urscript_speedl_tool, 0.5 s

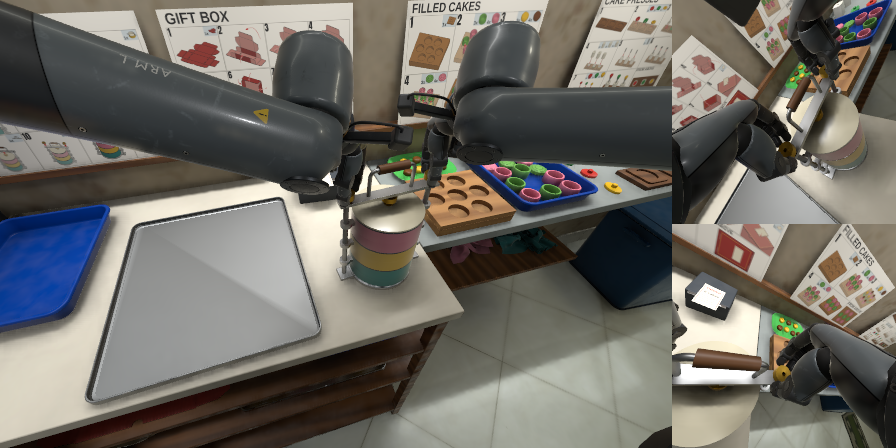R 172 286 437, 0 100 -1, 16 1 99, 26, tips 17 25 124, 25 66 125, 6 68 124, -14 43 56. L 19 285 379, -1 100 0, -25 0 -97, 25, tips 17 -25 123, 25 -66 124, 6 -67 124, -14 -43 56. Base. Head -7 43. Camera 511, 0 69 73, 100 0 0

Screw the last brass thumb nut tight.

speedl(in_tool([-0.002, -0.002, 0.000, 0.00, 0.00, -1.66]), a=5) # right
rq_move(174) # right
set_thumb([0.000, 0.001, 0.000]) # right
set_index([0.001, 0.006, 0.000]) # right
set_middle([0.000, 0.000, 0.000]) # right
set_ring([0.000, -0.004, 0.016]) # right
speedl(in_tool([-0.001, -0.002, 0.001, -0.02, 0.00, -1.44]), a=5) # left
rq_move(178) # left
set_thumb([0.000, 0.002, 0.000]) # left
set_index([0.000, -0.003, 0.000]) # left
set_middle([0.000, -0.002, 0.000]) # left
set_ring([0.000, 0.001, 0.012]) # left
set_base([0.000, 0.000, -0.002])
set_head([0.00, 0.00])
